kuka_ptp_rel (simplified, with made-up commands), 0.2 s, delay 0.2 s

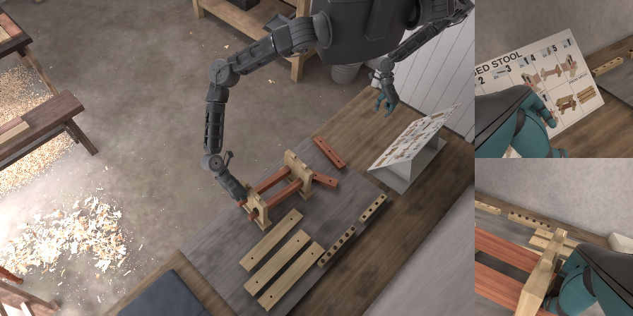R joints -32 59 4 72 123 -45 -74, 303 -556 941, -7 24 -97, 93 37 2, 0, tips 15 35 124, 16 55 125, 7 45 63, -10 43 56. L joints -49 57 -54 124 -67 -62 133, 57 201 961, 11 -26 -96, -93 -37 -1, 22, tips 16 -21 124, 15 -72 125, 7 -43 74, -10 -40 66. Torso joints 626. Base. Camera 1040 -678 2323, -56 9 -83, 24 97 -6

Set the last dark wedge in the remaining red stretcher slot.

R: PTP_REL {A1 -0.55, A2 0.18, A3 0.47, A4 0.35, A5 0.08, A6 0.01, A7 0.16}
R: GRIP(0.0)
R: SET_thumb({thumb_x 0.0, thumb_y -1.0, thumb_z 0.0})
R: SET_middle({middle_x 0.0, middle_y -0.6, middle_z 2.2})
R: SET_ring({ring_x 0.5, ring_y -1.0, ring_z 2.5})
